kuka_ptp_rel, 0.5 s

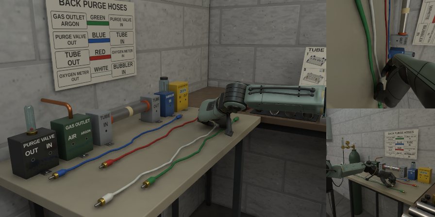R joints -12 -7 94 -55 -53 6, 545 -77 865, 14 -77 -62, 99 17 1, 10, tips 22 35 128, 23 76 130, 8 52 90, -13 48 80. Torso joints 772. Base. Camera -20 832 1207, 66 -71 -25, -73 -68 -1

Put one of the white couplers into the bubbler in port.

PTP_REL {A1 -0.07, A2 0.01, A3 -0.05, A4 -0.22, A5 -0.15, A6 -0.03}
GRIP(2.2)
SET_thumb({thumb_x 0.4, thumb_y 5.1, thumb_z -0.6})
SET_index({index_x 0.8, index_y -6.1, index_z 0.0})
